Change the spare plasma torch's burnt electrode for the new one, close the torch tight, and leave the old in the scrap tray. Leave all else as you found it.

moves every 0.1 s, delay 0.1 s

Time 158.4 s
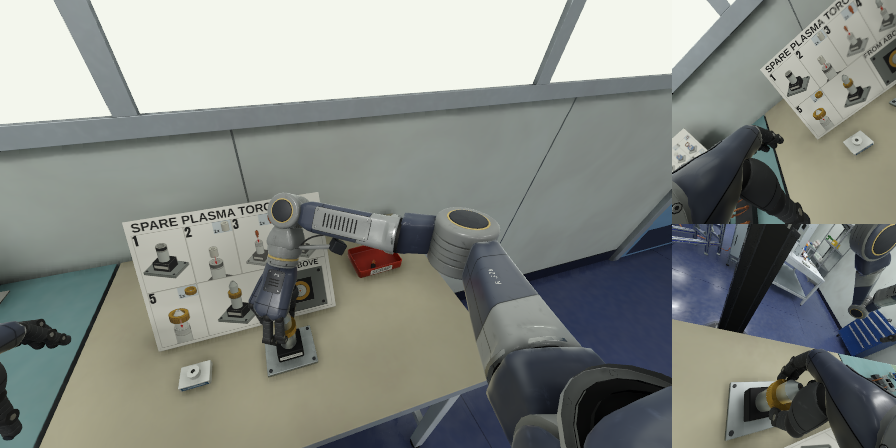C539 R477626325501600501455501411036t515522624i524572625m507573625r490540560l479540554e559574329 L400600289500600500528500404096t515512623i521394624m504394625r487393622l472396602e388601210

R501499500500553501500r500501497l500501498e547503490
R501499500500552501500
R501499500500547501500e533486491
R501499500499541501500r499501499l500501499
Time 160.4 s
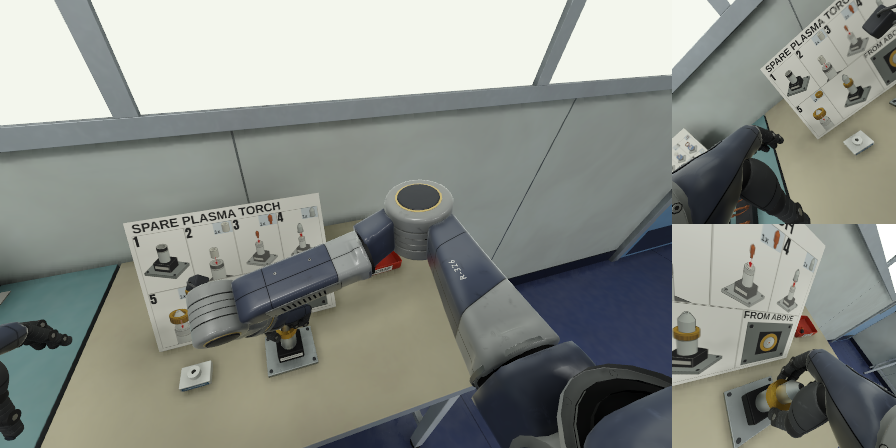C539 R477627325501600501570499571036t515522624i524572625m506573625r490542556l478541551e530557327 L400600289500600500528500404096t515512623i521394624m504394625r487393622l472396602e389602210

hold
hold
R502500499500500500500
hold
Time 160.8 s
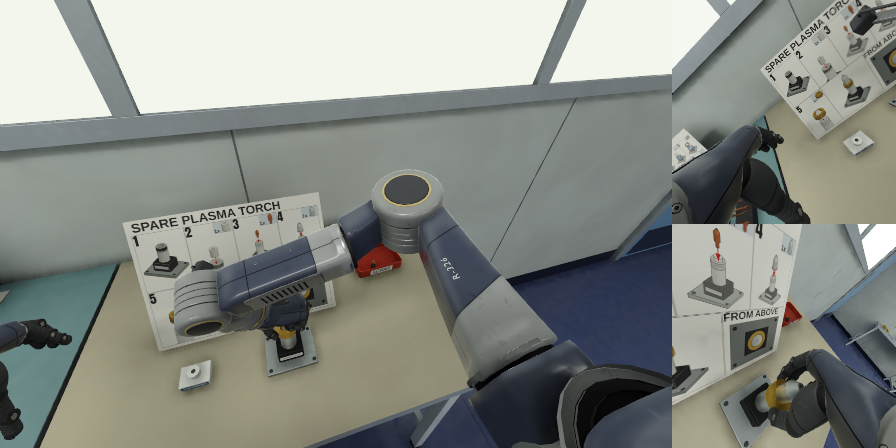C539 R477626325500600501572499569036t516521624i524572625m506572625r490542556l478541551e528555327 L400600289500600500528500404096t515512623i521394624m504394625r487393622l472396602e388601210

hold
R502500499500498500500t500511498i500495499m500495499e501496500
R502500499500495500500t500503500i500499500m500499500e500491499
R501500499500486500500t500499500i500501500m500501500e504483499
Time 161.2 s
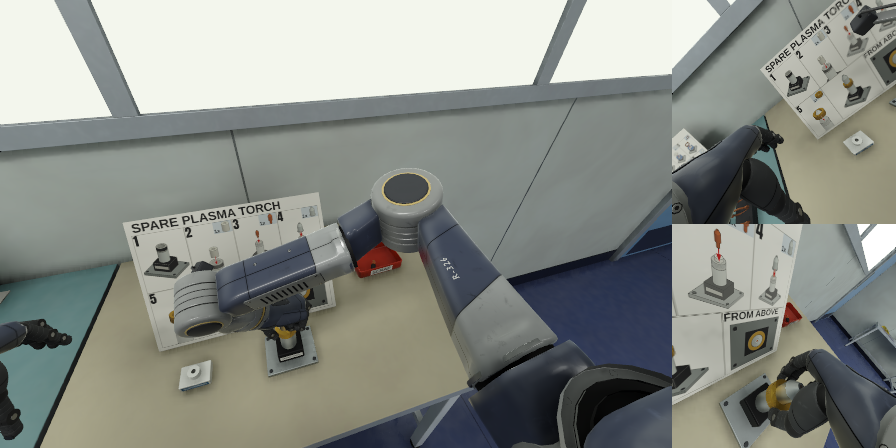C539 R477627325500600501571499571037t516521625i524572625m507572625r490542556l478541551e528553327 L400600289500600500528500404096t515512623i521394624m504394625r487393622l472396602e388602210

R501500499500476500500t499498500i500502500m500502500
R501500499500464500500t499497500i500503500m500504500e520486503
R501499500500454501500t499497500i500503500
R501499500500450501500m500501500
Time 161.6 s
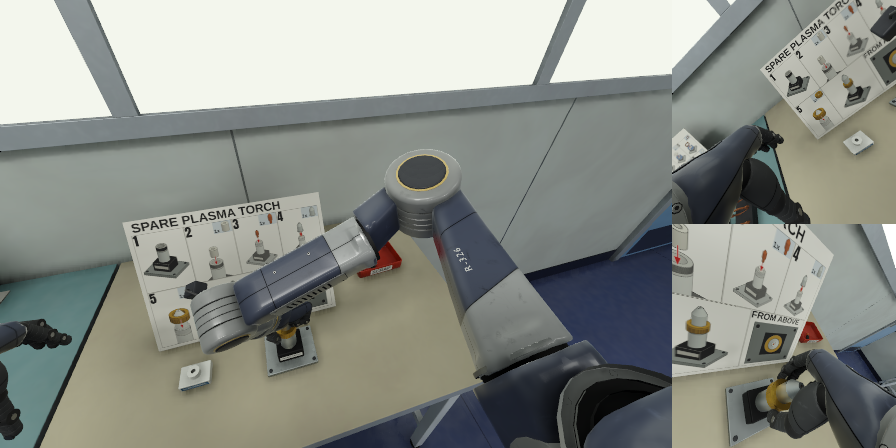C539 R477627325500600500517500599044t516517625i524576626m507577625r490542556l478541551e536546328 L400600289500600500528500404096t515512623i521394624m504394625r487393622l472396602e388601210

R502499499500450500500r500498502l500499502
R501499499500450500500i500501500m500501500r500498506l501498505e548489500
R500499500500450501500m500501500l500499504e551489496
R501498500500450501500e549488492
